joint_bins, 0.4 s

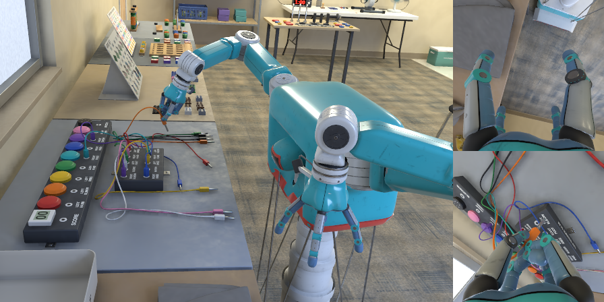R joints 81 102 -72 127 82 -71 -42, 437 -421 941, 41 -11 -91, 2 99 -11, 7, tips 0 -7 126, -12 0 96, 0 14 123, 18 0 75. L joints 94 129 -68 131 -59 100 -94, 234 458 1025, 0 0 -100, -50 -87 0, 126, tips 0 73 123, 73 0 123, 0 -73 123, -73 0 123. Torso joints 342. Base. Camera 577 1105 1506, -22 -89 -41, -98 21 6

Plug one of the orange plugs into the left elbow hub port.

132 124 105 144 50 165 170 0 128 128 128 128 128 128 128 128 128 128 128 128 128 128 128 128 128 128 128 255 128 128 128 128 128 128 128 128 128 128 128 128 128 128 128 128
